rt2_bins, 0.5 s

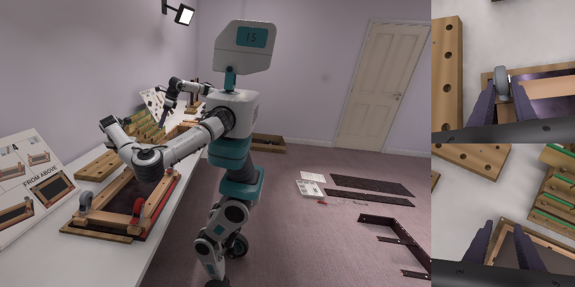R 485 -56 169, 31 15 -94, 43 -90 0, 40. L 456 248 82, 10 -52 -85, -98 -19 0, 28. Base. Camera -173 984 569, 26 -88 -39, -95 -31 6

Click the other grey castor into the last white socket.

0 128 128 128 128 128 128 176 128 128 130 128 128 128 164 128 128 128
